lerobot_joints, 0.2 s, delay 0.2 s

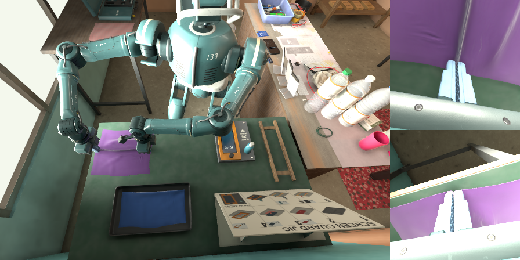R joints 90 63 -105 90 -89 75 104, 476 -381 15, -1 1 -100, -97 -23 0, 2. L joints 84 -12 -99 68 -93 81 4, 414 -146 15, 1 0 -100, -97 -22 -1, 2. Torso joints 291. Base. Camera 692 114 798, -48 -8 -87, -23 97 4
{"right_j1.pos": 90.2, "right_j2.pos": 62.7, "right_j3.pos": -105.4, "right_j4.pos": 89.6, "right_j5.pos": -89.4, "right_j6.pos": 74.9, "right_j7.pos": 103.6, "right_grip.pos": 2, "left_j1.pos": 83.9, "left_j2.pos": -12.5, "left_j3.pos": -98.7, "left_j4.pos": 67.9, "left_j5.pos": -93.5, "left_j6.pos": 80.9, "left_j7.pos": 4.2, "left_grip.pos": 2, "t1.pos": 291.2, "forward.pos": 0.0, "left.pos": 0.0, "turn_left.pos": 0.0}

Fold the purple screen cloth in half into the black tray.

{"right_j1.pos": 96.3, "right_j2.pos": 65.2, "right_j3.pos": -101.6, "right_j4.pos": 92.5, "right_j5.pos": -87.3, "right_j6.pos": 83.0, "right_j7.pos": 103.8, "right_grip.pos": 0, "left_j1.pos": 90.3, "left_j2.pos": -11.8, "left_j3.pos": -93.9, "left_j4.pos": 70.0, "left_j5.pos": -89.5, "left_j6.pos": 86.5, "left_j7.pos": 4.8, "left_grip.pos": 0, "t1.pos": 291.3, "forward.pos": 0.0, "left.pos": 0.0, "turn_left.pos": 0.0}
